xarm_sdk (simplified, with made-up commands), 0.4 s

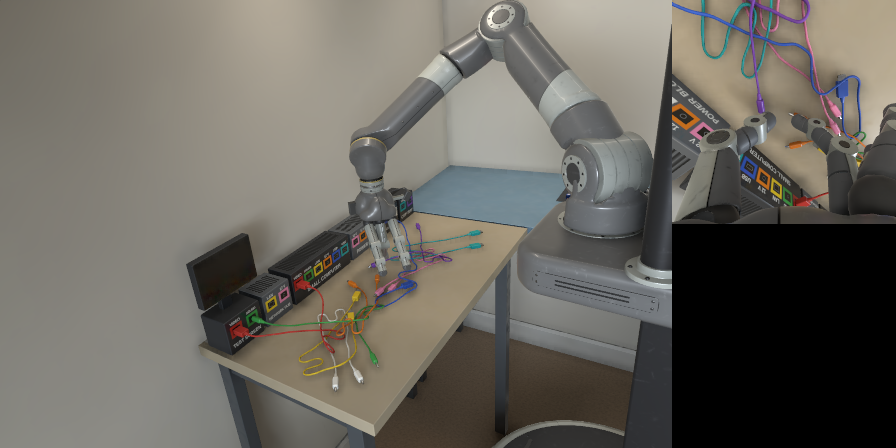R 565 40 66, 0 0 -100, -81 59 0, 20, tips 0 -23 176, 30 125 157, 0 20 178, -30 125 157. Base. Camera -143 940 653, 63 -67 -40, -76 -64 -13
arm.set_servo_cartesian([564.7, 40.2, 66.1, -179.8, 0.0, -126.1])
arm.set_gripper_position(112)
arm.move_thumb(0.0, -23.1, 176.0)
arm.move_index(30.3, 124.7, 156.7)
arm.move_middle(0.0, 20.4, 178.0)
arm.move_ring(-30.3, 124.7, 156.7)
base.move(0.0, 0.0, 0.0)

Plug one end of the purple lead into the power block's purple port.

arm.set_servo_cartesian([578.2, 28.2, 54.2, -179.8, 0.0, -124.7])
arm.set_gripper_position(116)
arm.move_thumb(0.0, -23.3, 176.2)
arm.move_index(30.3, 125.3, 156.0)
arm.move_middle(0.0, 20.7, 178.1)
arm.move_ring(-30.3, 124.6, 157.2)
